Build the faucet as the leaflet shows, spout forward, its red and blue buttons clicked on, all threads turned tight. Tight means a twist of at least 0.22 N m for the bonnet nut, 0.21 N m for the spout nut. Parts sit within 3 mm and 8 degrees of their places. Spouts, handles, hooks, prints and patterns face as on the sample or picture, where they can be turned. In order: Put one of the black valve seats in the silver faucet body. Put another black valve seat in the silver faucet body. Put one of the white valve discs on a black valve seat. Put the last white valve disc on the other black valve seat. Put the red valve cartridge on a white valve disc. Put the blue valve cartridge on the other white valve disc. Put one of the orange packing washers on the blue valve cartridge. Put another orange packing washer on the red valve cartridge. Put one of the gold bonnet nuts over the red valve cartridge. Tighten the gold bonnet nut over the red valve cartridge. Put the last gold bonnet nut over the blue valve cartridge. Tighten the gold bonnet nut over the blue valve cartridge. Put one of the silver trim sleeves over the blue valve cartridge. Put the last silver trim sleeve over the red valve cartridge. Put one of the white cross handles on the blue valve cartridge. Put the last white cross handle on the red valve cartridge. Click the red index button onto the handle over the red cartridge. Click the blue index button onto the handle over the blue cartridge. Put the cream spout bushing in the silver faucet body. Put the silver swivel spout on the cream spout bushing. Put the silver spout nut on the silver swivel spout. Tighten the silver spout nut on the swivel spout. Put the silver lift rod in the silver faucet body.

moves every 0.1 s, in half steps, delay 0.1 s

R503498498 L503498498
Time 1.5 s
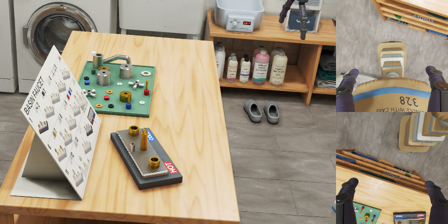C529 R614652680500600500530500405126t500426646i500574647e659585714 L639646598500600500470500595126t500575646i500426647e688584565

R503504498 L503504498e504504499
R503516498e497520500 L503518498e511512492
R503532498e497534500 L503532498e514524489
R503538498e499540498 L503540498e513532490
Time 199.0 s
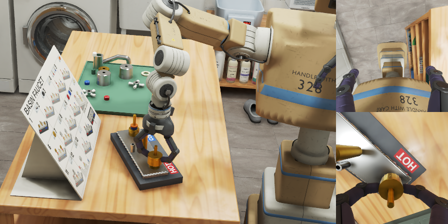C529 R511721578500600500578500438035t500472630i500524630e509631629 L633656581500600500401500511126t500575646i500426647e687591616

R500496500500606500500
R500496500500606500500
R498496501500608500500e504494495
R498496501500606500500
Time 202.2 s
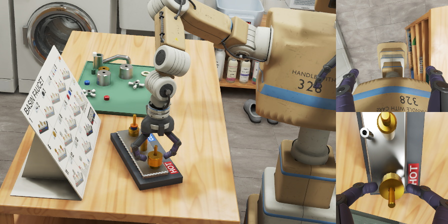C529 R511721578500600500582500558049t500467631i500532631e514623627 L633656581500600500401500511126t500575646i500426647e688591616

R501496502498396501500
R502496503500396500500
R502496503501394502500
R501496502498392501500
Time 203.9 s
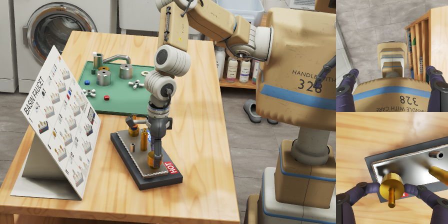C529 R511721578500600500500500600037t500473630i500526630e518618625 L633656581500600500401500511126t500575646i500426647e688591616

R502498503500592500500t500512495i500482492
R504496502500610500500
R504496502500612500500t500512496
R503496500500612500500t500512495
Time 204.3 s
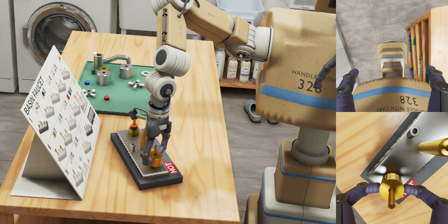C529 R511722578500600500564500577035t500473630i500525630e515621626 L632656581500600500401500511126t500575646i500426647e688591616

R503496500500610500500
R503496500500614500500
R503496500500612500500
R503496500500610500500
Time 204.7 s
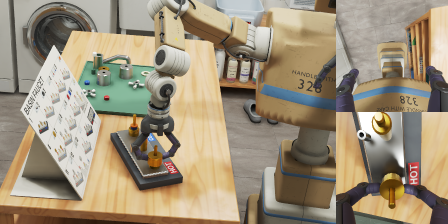C529 R511722578500600500600500494035t500474630i500526630e512625627 L633656581500600500401500511126t500575646i500426647e688591616

R503496500500610500500
R502496499500610500500e490522500
R502496499500606500500
R502496499500584500500
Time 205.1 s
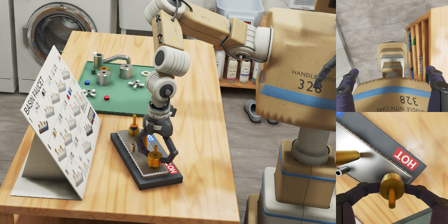C529 R511722578500600500566500425035t500474630i500526630e510628628 L633656581500600500401500511126t500575646i500426647e688591616

R502496499500560500500
R502496499498548501500
R502496499498544501500
R502496499499544498500
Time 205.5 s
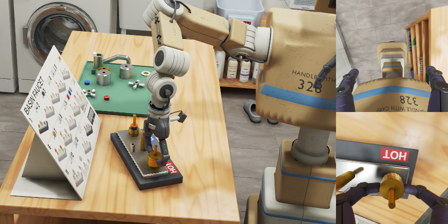C529 R511722578499600500535500406035t500473630i500526630e510630628 L633656581500600500401500511126t500575646i500426647e687591616

R502496499499544498500
R502496499500544500500
R502496499500542500500
R500496500498532501500
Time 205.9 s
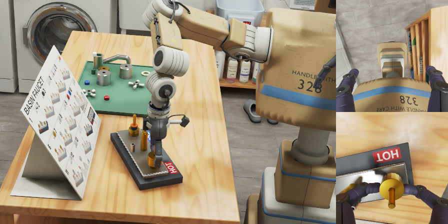C529 R511722578500600500504500400035t500473630i500525630e509631628 L633656581500600500401500511126t500575646i500426647e687591616

R501496502500500500500
hold
hold
hold
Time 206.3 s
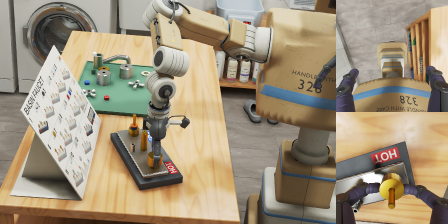C529 R511722578500600501507501400035t500473630i500525630e509631628 L633656581500600500401500511126t500575646i500426647e687591616

hold
R501496502500500500500
R501496502500508500500t500514493i500479490
R501496502498516501500t500515493
R501496502498520501500t500516493i500478489
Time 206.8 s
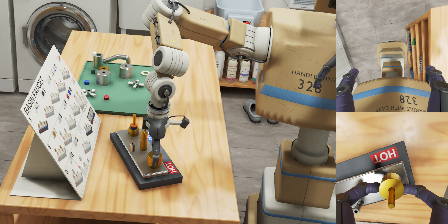C529 R511722578500600500499500400035t500474630i500526630e509631628 L633656581500600500401500511126t500575646i500426647e687591616

R503496500500520500500
R503496500500514500500
hold
hold
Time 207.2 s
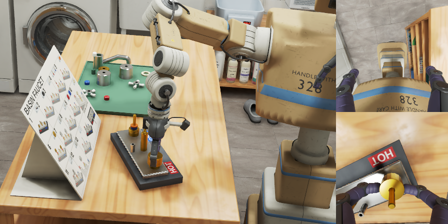C529 R511722578500600500492500400035t500474630i500526630e509631628 L633656581500600500401500511126t500575646i500426647e688591616

R501496502500500500500t500512495i500483493
R501496502500498500500t500504498i500494498
R501496502500496500500t500499500i500501500
R501496502500496500500t500497500i500503500
R501496502500496500500t500495500i500505500
